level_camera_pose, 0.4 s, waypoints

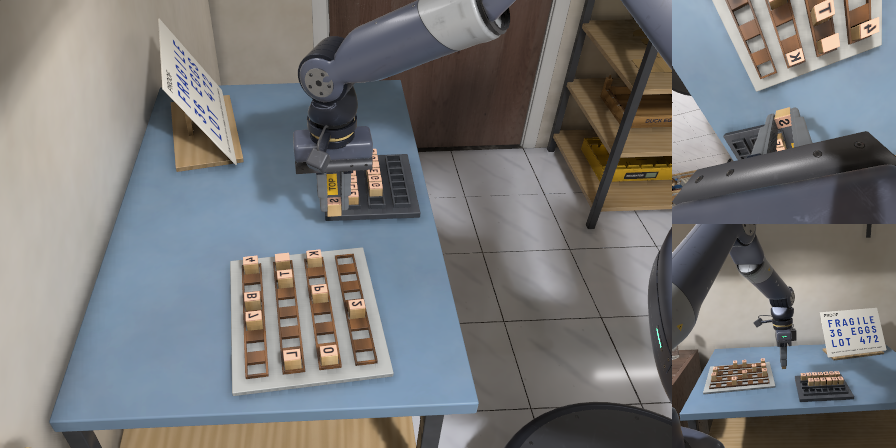R -10 619 745, 1 100 0, -100 1 -8, 21. Camera 698, -1 67 75, 100 1 0
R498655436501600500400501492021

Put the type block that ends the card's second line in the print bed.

R512656450500600499400500495011
